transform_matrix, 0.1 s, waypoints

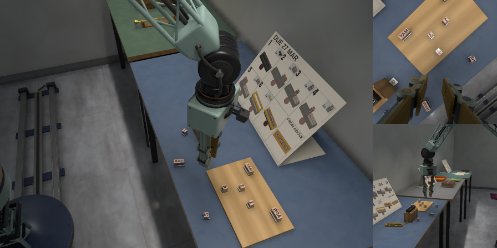R 810 -291 150, 0 1 -100, -77 -64 -1, 32. Camera 586 -728 818, 23 64 -74, 94 -33 0
matrix: 0.637 -0.771 0.003 0.810 -0.771 -0.637 0.013 -0.291 -0.008 -0.010 -1.000 0.150; gripper: 0.032

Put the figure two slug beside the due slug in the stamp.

matrix: 0.318 -0.948 0.001 0.786 -0.948 -0.318 0.000 -0.346 0.001 -0.001 -1.000 0.113
